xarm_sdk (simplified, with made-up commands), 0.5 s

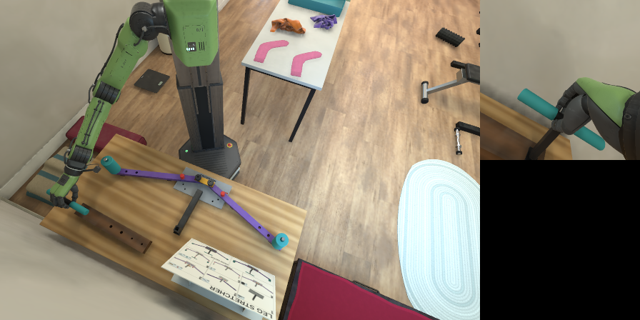R 526 -622 174, 33 -26 -91, 72 -55 42, 16, tips 15 29 125, 21 61 125, 4 59 125, -13 59 122. Base. Camera 950 -21 1139, -46 14 -88, 19 98 5
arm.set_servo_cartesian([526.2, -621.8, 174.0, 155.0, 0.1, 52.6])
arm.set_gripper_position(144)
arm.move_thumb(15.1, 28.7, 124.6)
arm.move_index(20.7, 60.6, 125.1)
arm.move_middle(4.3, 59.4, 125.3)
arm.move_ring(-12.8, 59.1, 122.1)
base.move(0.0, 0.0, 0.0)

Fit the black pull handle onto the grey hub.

arm.set_servo_cartesian([525.9, -621.1, 191.3, 154.6, 0.1, 52.6])
arm.set_gripper_position(0)
arm.move_thumb(18.3, 63.2, 109.8)
arm.move_index(19.7, 43.1, 117.6)
arm.move_middle(4.3, 49.7, 120.9)
arm.move_ring(-12.4, 53.3, 119.5)
